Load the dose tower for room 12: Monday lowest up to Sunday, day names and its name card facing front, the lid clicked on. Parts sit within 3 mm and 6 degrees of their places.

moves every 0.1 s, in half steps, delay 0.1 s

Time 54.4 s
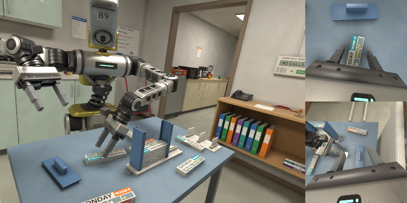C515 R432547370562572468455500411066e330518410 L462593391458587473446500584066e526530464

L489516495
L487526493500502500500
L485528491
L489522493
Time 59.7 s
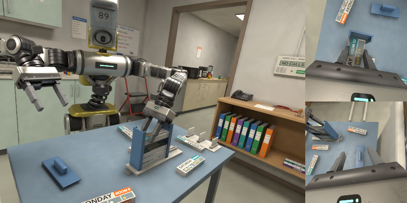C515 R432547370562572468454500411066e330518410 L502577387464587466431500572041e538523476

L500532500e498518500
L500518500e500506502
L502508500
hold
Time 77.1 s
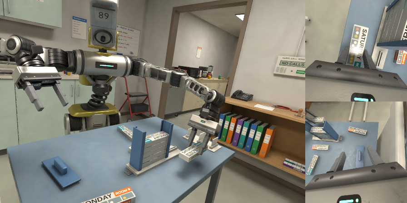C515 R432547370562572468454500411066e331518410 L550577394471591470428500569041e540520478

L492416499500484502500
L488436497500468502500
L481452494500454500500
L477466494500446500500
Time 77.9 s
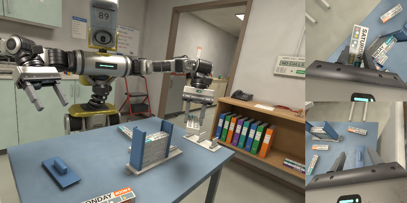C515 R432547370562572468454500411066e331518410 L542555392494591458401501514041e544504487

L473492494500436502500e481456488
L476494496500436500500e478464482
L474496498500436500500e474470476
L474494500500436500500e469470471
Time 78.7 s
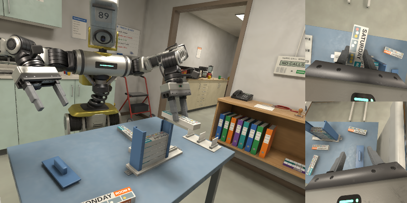C515 R432547370562572468454500411066e330517410 L530553391532591473435500424041e530490475

L470494501500436500500
L470494503498436500500
L470496503500436500500
L470496503500438500500
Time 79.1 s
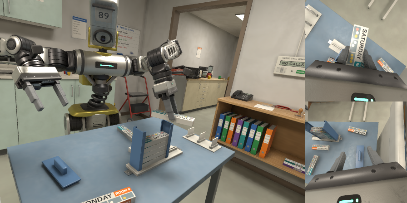C515 R432547370562572468454500411066e330517410 L524551392541590488472500404041e520490465

L468496503500438500500
L466494505500438500500
L466494503500438500500
L466494501500438500500
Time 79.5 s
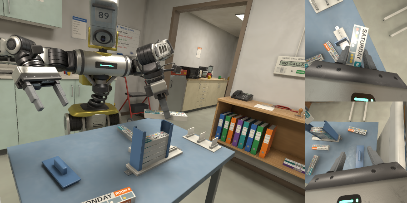C515 R432547370562572468454500411066e330517410 L517550393542591508519500402041e508494457

L466496501500438500500
L468500503498446500500
L474508502498454500500
L482522502500468500500
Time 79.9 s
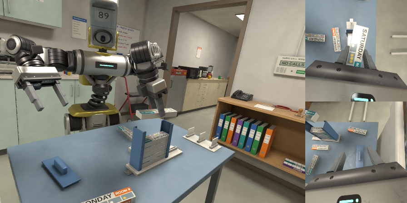C515 R432547370562572468454500411066e330517410 L510550393534591525559500419041e497501451

L490534499500480500500
L496532498
L500524500500498500500
L500514500
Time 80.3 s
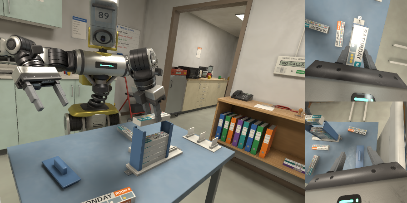C515 R432547370562572468454500411066e330517410 L508556393530591529569500428041e495506449

L500508500
hold
hold
hold
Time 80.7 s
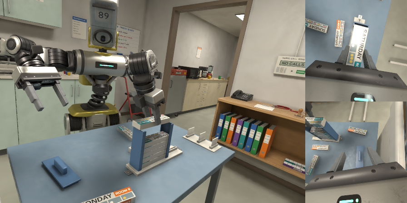C515 R432547370562572468454500411066e330517410 L508558393530591529569500428041e495506449

L513502509
L522504516500500498500
R502500500 L515506513
L505508506
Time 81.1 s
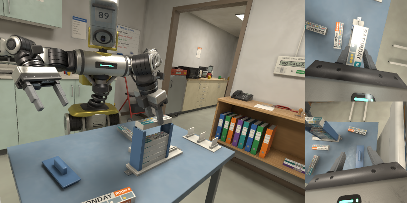C515 R433547370562572468454500411066e331517410 L511559395531591529569499428041e501504451

L498512500
L500518500
L500530500
L500538500
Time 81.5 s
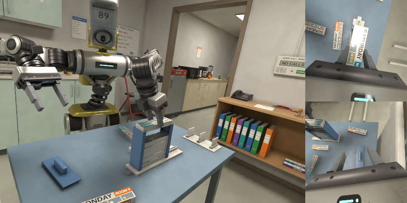C515 R433547370562572468454500411066e331517410 L511564395531590529569499428041e501506451

L500542500
L500538500
L500528500
L500516498
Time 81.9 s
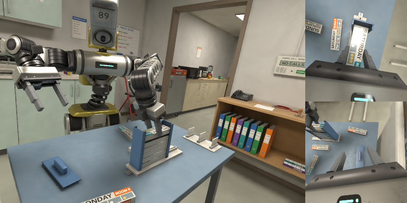C515 R433547370562572468454500411066e331517410 L511571395531590529569499428041e502510450

hold
L500502500
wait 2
L500502500500500500513
hold
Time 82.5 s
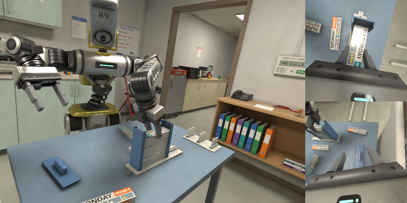C515 R433547370562572468454500411066e331517410 L511572395531591529569499428043e502510450

hold
hold
R503502506 L500492502
R510508517500502502500 L500478502
R523518528502506504500 L505458506502508500500
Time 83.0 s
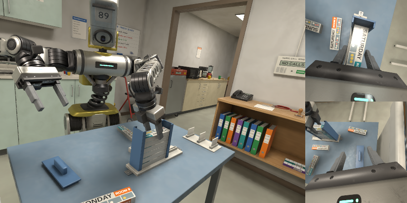C515 R433548372561572468454500411066e331517409 L511570395531591529569499428054e502509451

R539528530502508504500 L514440517502518498500
R557536533503510506500 L523440528502532496512
R576540537505512506500e584452432 L532454541503546494500e555424549
R589542546505514506500e614444427 L539472549505556493500
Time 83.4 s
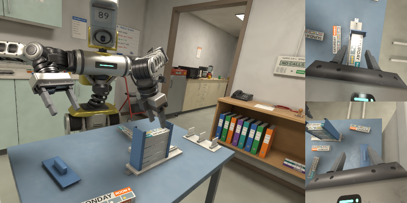C515 R443554378557575466448500414066e343510398 L514559400538589523555499416066e511495458

R590542560505514506500 L539482553505560493500
R585542574505512506500 L539488555503562492500
R578538587504512504500 L537490555503562490500
R567536596504512504500e650490472 L537490553503562490500
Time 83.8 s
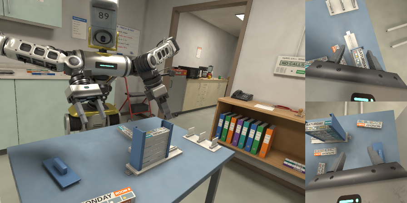C515 R462563392550578463441500420066e373504386 L523555411551586505512499401066e524484473

R554536605504512504500e654496490 L537490551501562492500
R540536611505512506500e651510504 L537490553499562492500
R527538616505510506500e644520519 L535490553497564492500
R511540615507512505500e633528530 L531490551497564492500
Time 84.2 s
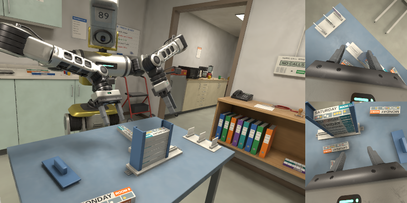C515 R473571415543581461434499425066e406505386 L531553422553582479465499406066e537480495

R497542617507512505500e629538544 L529490552497562492500e560540629
R497546613507514505500e624546557 L529490552495562492500e562576643
R506550610507514505500 L531492553493562493500e545588655
R517548593506514503500 L531490553493562495500e521592655
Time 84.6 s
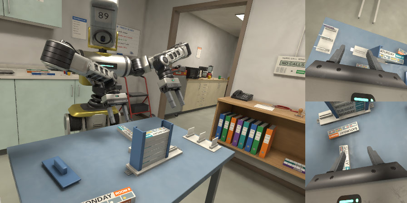C515 R473581440536585461427500432066e433515398 L538550434541578453425500433066e549493526

R526548568504510504500 L529490552493562495500e500604649
R528542538504506504500 L525492550492558497500e480596628
R519534512 L522492544494550497500
R510520499 L515492531494538497500
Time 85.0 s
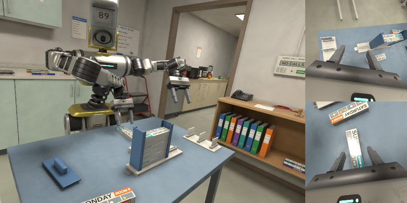C515 R478591452531587461422500438066e443523407 L544548445519574435404499472066e546512553

R504510498 L510496519496524498500
L507498511498514500500
R500500498 L503500506
hold
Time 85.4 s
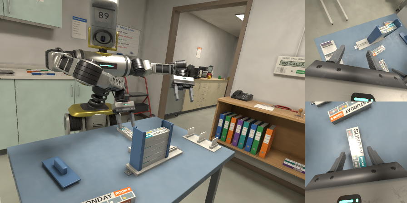C515 R479593452531587461422500437066e443523407 L546547449508571431401500488066e543517559

hold
hold
R502506496
R503514494
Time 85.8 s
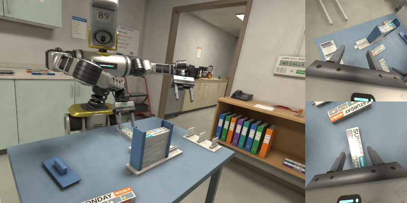C515 R479593451531587461422500437066e443524407 L546547449508572431401500488066e543517559

R507524489
R511528487
R509524489
R505516493
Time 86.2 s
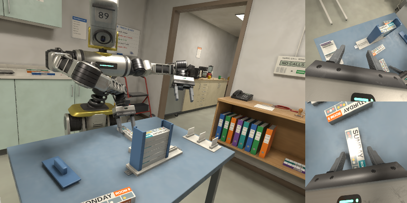C515 R481598449531587461422500437066e442526406 L546547449508572431401500488066e543517559

hold
R500502498
R500500500500500500468
R500500500
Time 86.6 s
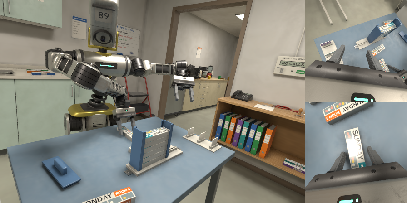C515 R481599449531587461422500437046e442526406 L546547449508572431401500488066e543517559

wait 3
R500500500500500500493
hold
hold
R500484500
R500466500
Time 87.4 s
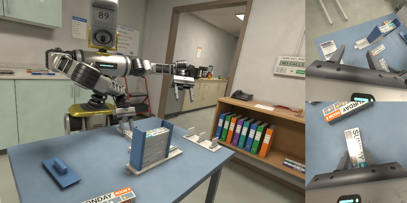C515 R481598449531587461422500437041e442526406 L546547449508572431401500488066e543517558

R500436500
R500410500
R501394494500496500500
R507390487498490500500
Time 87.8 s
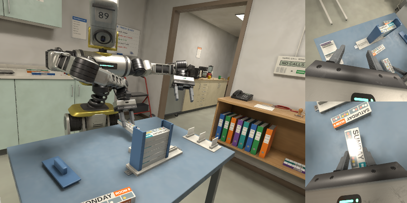C515 R481583449532587462423500437041e439516403 L546547449508572431401500488066e543517559

R514398475498478500500
R519412464500468500500e442444463
R526430451500460500500
R531444443500452500500
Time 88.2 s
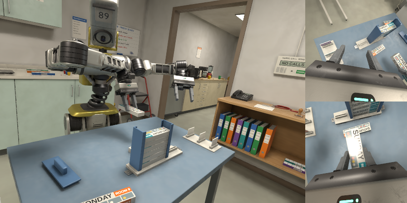C515 R485562442538587468436500423041e428505396 L546547449508572431401500488066e543517559

R536458434500446500500
R537470428500440500500
R537480426500436498500
R535486426498436498500
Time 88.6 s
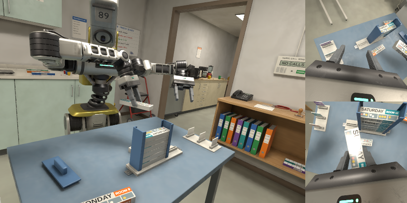C515 R492554428548587487473500404041e410507387 L546547449508572431401500488066e543517559

R535490426498436500500
R535490426498434500500
R533490427498434500500
R531490427500436498500
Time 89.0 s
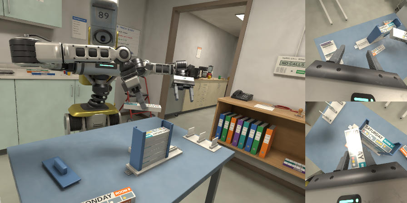C515 R500551411549587510520500402041e405513385 L546547449508572431401500488066e543517559

R530494429500438498500
R528500433498442500500
R523516448498454500500
R515532462498466498500
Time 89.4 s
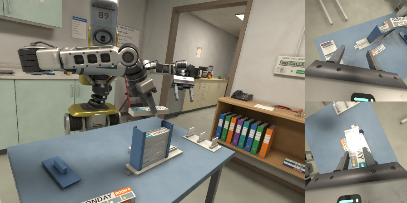C515 R507551396538586532563501422041e415517388 L546547449508572431401500488066e543517559

R508534477498482498500
R503526490498494500500
R500514498
R500506500
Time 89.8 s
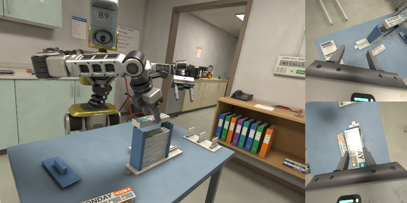C515 R508557393536587535569500428041e418520389 L546547449508572431401500488066e543517559

hold
hold
R500502500
hold
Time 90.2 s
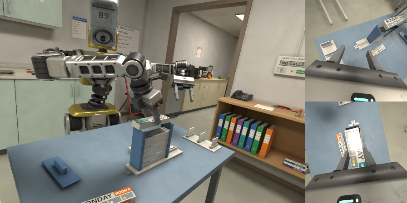C515 R508557393536587535569500428041e418520389 L546547449508572431401500488066e543517559

R500500500
hold
R504500504
R511500511
R515502515500498500500
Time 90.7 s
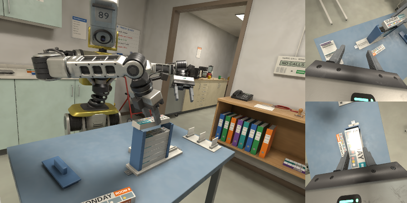C515 R509558394536587535569500428041e419520389 L546547449508572431401500488066e543517559

R515502513
R511504509
R505506506
R500510502
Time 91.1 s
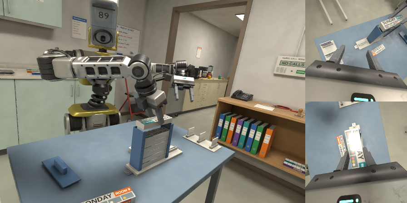C515 R511559396536587535570500428041e422520391 L546547449508572431401500488066e543517559

R500514498
R500522498
R500530500
R500530500
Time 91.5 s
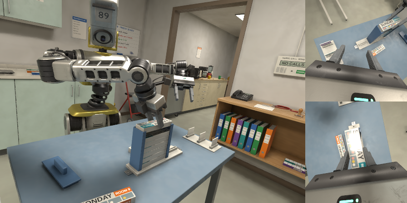C515 R511563396536587535570500428041e421523391 L546547449508572431401500488066e543517559

R500520500
R500510500
hold
hold
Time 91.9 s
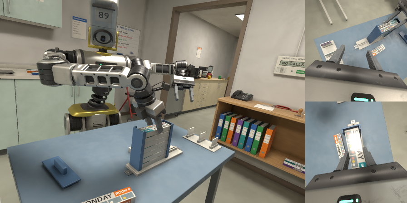C515 R511566396536587535570500428041e421524391 L546547449508572431401500488066e543517559

hold
R500500500500500500513
hold
hold
hold
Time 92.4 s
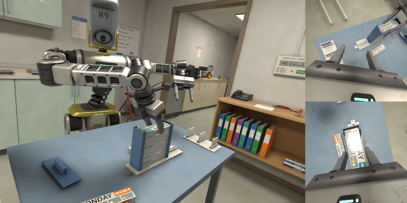C515 R511566396536587535570500428054e421524391 L546547449508572431401500488066e543517559

R500494500 L504504500502504500460
R500482500 L512510501502508500460
R494464499500502498500 L525524506502518500463
R484444496502508498500 L541540508502532500500
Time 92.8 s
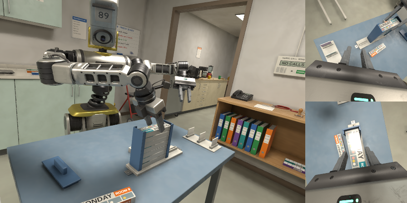C515 R510561396537586534569499427054e420522390 L549551450501573432400500498024e543518559

R467442491504516498512 L555552511502542500500
R448456483504524498500 L563558512504548500500
R428472477504534496500 L568562514504552498500e524484458
R411482470503542494500 L572566515502554498500e528484439
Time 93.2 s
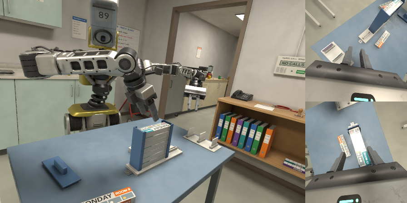C515 R497552391546584527552500414066e405519385 L564564453477575438406499534024e546516554

R401490467505546491500 L572566517502554498500e531488423
R399494467505546491500 L572560515502552496500e531498407
R399494467503544492500 L563558512502546496500e525506401
R397494468503546492500 L545554504502536496500e518518412
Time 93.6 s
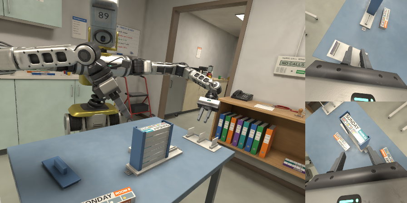C515 R478550385558581513523499403066e376520384 L576576455458576450422499563024e552515534

R394494466503548492500 L524546498502524496500e510522435
R392492466501548492500 L508534495500512498500e506518461
R392492464499548492500 L499522494500504498500e500506484
R394492464499546492500 Le502500496
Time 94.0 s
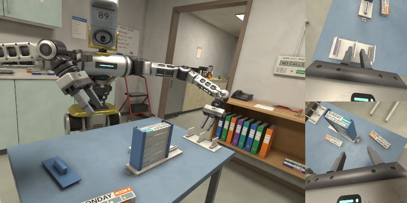C515 R452548376564576488482500402066e349519393 L579585454454577455431500572024e553519524

R401494467499544492500
R415494472497538492500
R434496478497528494500
R456498484500518498500
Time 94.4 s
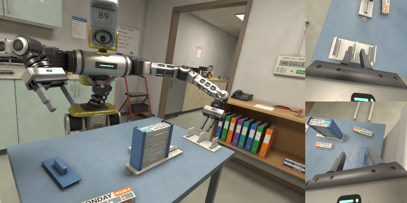C515 R436547371563572472459500409066e333519407 L579584454454577455430500572024e553519525

R475500490500512500500
R489500495
hold
hold
